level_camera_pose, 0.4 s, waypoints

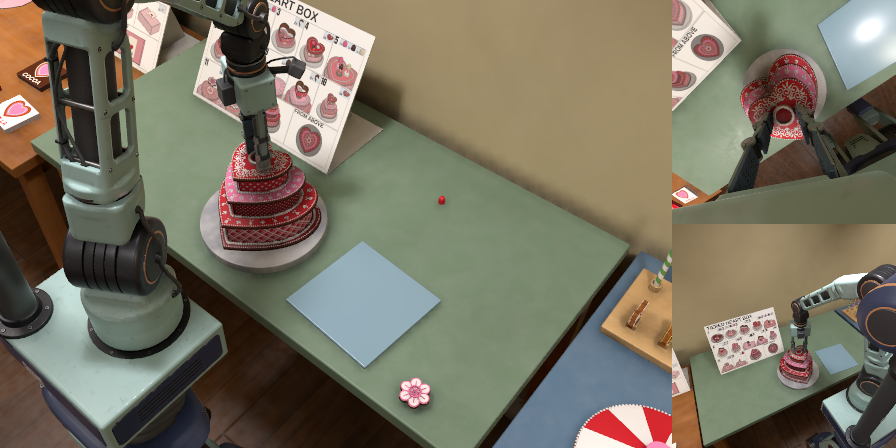R -145 878 969, 1 100 0, 44 0 -90, 41. Base. Camera 1074, 0 74 67, 100 1 0
R464720492501600500544500410041 B500500500

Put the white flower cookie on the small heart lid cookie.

R466713491501600500544500410041
